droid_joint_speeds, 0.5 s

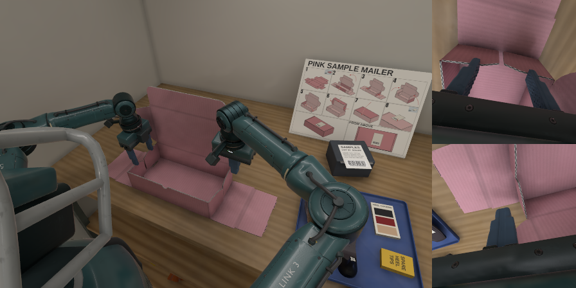R joints 109 24 -95 86 102 -88 62, 512 -69 142, 14 5 -99, 0 100 5, 0. L joints 108 52 -103 93 100 -89 -51, 498 283 86, 4 -1 -100, 100 -1 4, 71. Torso joints 300. Base. Camera 22 -297 695, 66 38 -64, 45 -89 -6

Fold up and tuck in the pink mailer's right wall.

[-0.15, 0.45, -0.05, 0.17, -0.03, -0.11, -0.28, 1.00, 0.00, 0.00, 0.00, 0.00, 0.00, 0.00, 0.00, 0.35, 0.001, 0.000, 0.000, 0.000]
